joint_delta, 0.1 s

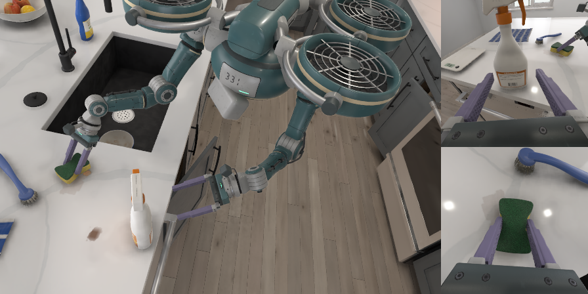R joints 30 9 32 67 9 -64 150, 485 -383 257, 61 -7 -79, -11 -99 1, 44. L joints 13 6 -11 96 55 -50 134, 458 16 372, 64 -70 -30, -74 -67 0, 80. Torso joints 691. Camera 807 208 1131, -60 -19 -77, -47 87 15

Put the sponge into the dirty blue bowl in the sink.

R495493499509497497503497 L499501500501500499500500
